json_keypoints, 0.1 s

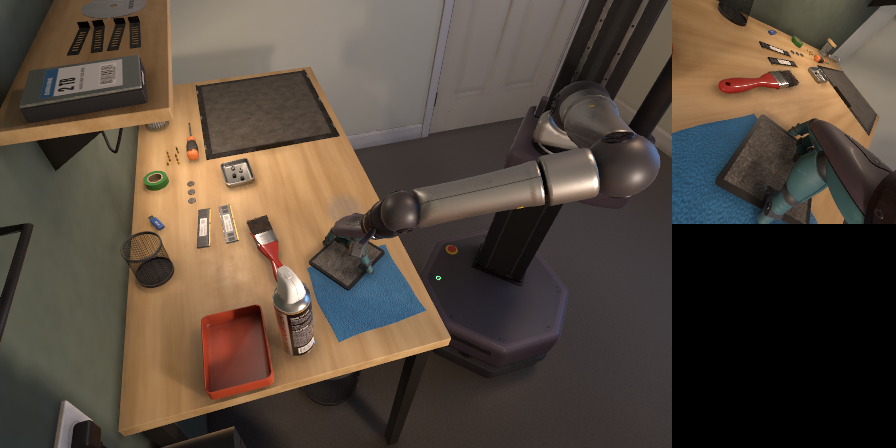R 517 -349 770, 0 0 -100, -19 -98 0, 82, tips 15 -19 120, 16 112 121, 6 44 73, -10 40 64, -21 39 58. Camera 1052 -80 1520, -60 -33 -73, -49 87 0
{"arm": {"points": [517.8, -348.9, 890.4, 526.7, -298.7, 770.5, 507.8, -398.7, 770.4], "thumb": [14.5, -19.0, 120.4], "index": [15.5, 111.8, 121.2], "middle": [5.9, 44.0, 72.7], "ring": [-9.9, 40.0, 64.5], "little": [-21.0, 38.8, 58.3]}}

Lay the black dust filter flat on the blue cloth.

{"arm": {"points": [522.1, -344.6, 891.9, 531.0, -302.1, 771.9, 511.9, -386.8, 771.9], "thumb": [14.8, -10.7, 123.6], "index": [15.1, 104.2, 124.4], "middle": [5.9, 43.9, 73.4], "ring": [-10.0, 40.1, 64.2], "little": [-21.4, 38.8, 59.1]}}
